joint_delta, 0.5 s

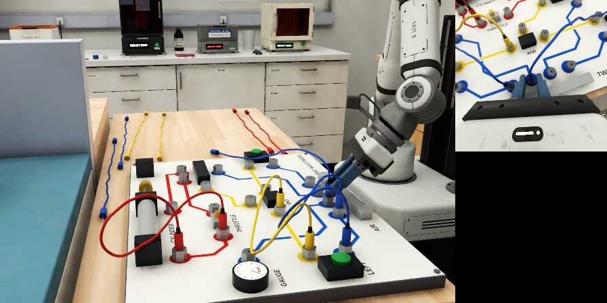R joints -66 11 131 -57 49 125, 346 303 60, 62 -17 -77, -27 -96 0, 22. Torso joints 393. Base. Camera 701 1074 402, -18 -93 -31, -98 19 0

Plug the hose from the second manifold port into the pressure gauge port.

R473464486552540432501 B500500500
